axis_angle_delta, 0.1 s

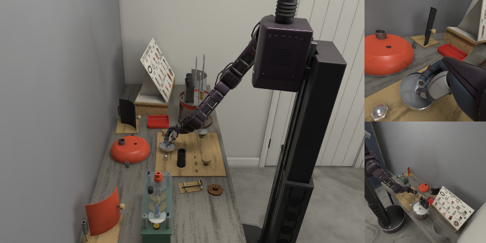R 483 -154 51, 33 31 -89, 69 -73 0, 12, tips 13 25 104, 20 51 106, 5 48 105, -9 36 47, -18 35 43. Base. Camera 170 1115 983, 16 -84 -52, -98 -20 3

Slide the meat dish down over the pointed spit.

position: 0.0 0.0 1.0; rotation: -0.75 0.34 -0.56 0.1; gripper: 0.0; thumb: 0.2 1.1 -0.3; index: -0.1 -0.7 -0.2; middle: 0.0 -0.4 -0.2; ring: 0.0 0.0 0.0; little: 0.0 0.0 0.0
base: 0.0 0.0 0.0
